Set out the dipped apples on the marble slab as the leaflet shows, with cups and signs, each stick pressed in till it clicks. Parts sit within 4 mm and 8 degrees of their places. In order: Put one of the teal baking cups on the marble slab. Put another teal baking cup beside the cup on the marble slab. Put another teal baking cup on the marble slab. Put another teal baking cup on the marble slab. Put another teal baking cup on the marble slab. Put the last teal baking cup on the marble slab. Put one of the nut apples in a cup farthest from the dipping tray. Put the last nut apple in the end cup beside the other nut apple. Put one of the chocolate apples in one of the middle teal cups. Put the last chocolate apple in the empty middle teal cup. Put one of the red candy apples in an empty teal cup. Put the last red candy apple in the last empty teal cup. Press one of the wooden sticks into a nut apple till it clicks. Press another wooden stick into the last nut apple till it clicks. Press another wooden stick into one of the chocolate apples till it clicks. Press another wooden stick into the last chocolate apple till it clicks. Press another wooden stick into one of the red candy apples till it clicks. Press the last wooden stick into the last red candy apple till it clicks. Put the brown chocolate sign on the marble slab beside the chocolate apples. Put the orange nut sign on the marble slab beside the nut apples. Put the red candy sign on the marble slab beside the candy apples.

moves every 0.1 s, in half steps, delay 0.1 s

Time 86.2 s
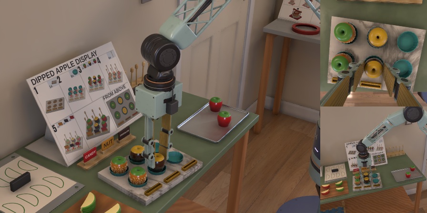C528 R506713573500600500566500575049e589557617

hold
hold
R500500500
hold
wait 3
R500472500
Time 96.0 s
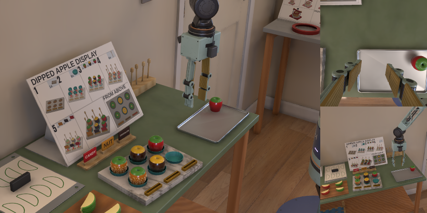C528 R544700655499600499566502575066e619524664

R563510589
R565508589
R561510587
R557512578
R541520556
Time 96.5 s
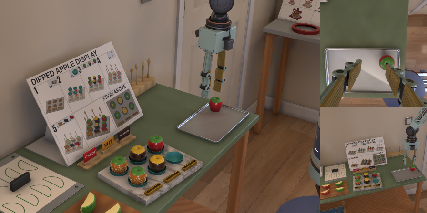C528 R560702677499600498566502575066e627520676

R525524534
R511518515
hold
hold
hold
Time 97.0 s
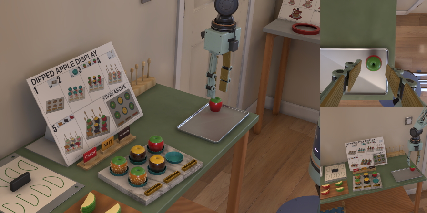C528 R563705682500600500566500575066e625520678

R498516502
R498532502
R498542502
R502538500
R500530500
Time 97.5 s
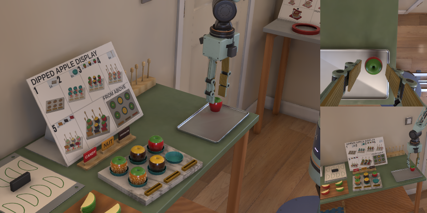C528 R563713682501600500566499575066e618524678

R500518500500500502478
R500510500
R500506500
R500504500500500500500
hold
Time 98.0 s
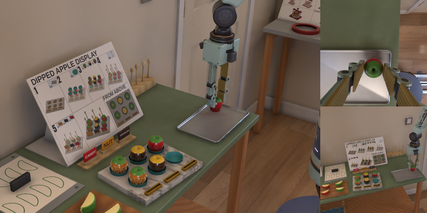C528 R563716682500600500566500575050e615526678

hold
R500502500500500500492
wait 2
R490484481
R481470457
R470466430
R460476412
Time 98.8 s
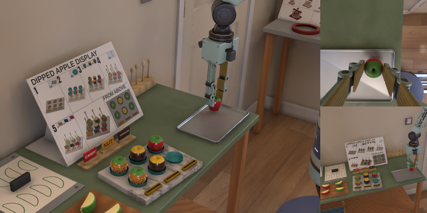C528 R560712676500600501567500575049e618524673

R454484400
R454490398
R454492400
R454490400
R454490398
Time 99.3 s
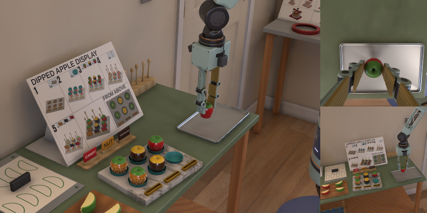C528 R549708650501600502566498575049e614527658

R454492398
R454492398
R454490398
R454492398
R452492400
